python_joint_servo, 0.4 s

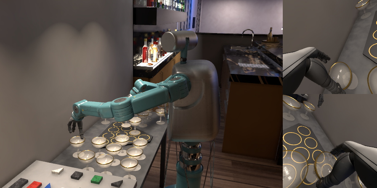R joints 49 33 -56 120 29 -83 43, 471 -94 135, 0 0 -100, 93 38 0, 80, tips 14 0 125, 21 95 126, 4 94 125. L joints 84 49 -86 74 87 -43 -8, 629 295 140, -1 0 -100, -86 51 1, 96, tips 15 9 124, 21 -103 125, 4 -103 125. Torso joints 268. Base. Camera -66 1378 783, 26 -91 -31, -96 -28 1
right.servo_j([0.861, 0.584, -0.982, 2.102, 0.502, -1.446, 0.756])
right.gripper.move(0.080)
right.move_thumb(0.014, 0.000, 0.125)
right.move_index(0.021, 0.095, 0.126)
right.move_middle(0.004, 0.094, 0.125)
left.servo_j([1.461, 0.858, -1.508, 1.288, 1.522, -0.751, -0.135])
left.gripper.move(0.096)
left.move_thumb(0.015, 0.009, 0.124)
left.move_index(0.021, -0.103, 0.125)
left.move_middle(0.004, -0.103, 0.125)
torso.move(0.268)
base.move(0.000, 0.000, 0.000)

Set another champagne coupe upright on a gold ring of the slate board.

right.servo_j([0.859, 0.590, -1.003, 2.095, 0.491, -1.426, 0.769])
right.gripper.move(0.065)
right.move_thumb(0.014, 0.014, 0.126)
right.move_index(0.021, 0.086, 0.127)
right.move_middle(0.004, 0.089, 0.125)
left.servo_j([1.439, 0.843, -1.508, 1.269, 1.514, -0.730, -0.140])
left.move_thumb(0.015, 0.008, 0.125)
left.move_index(0.021, -0.102, 0.125)
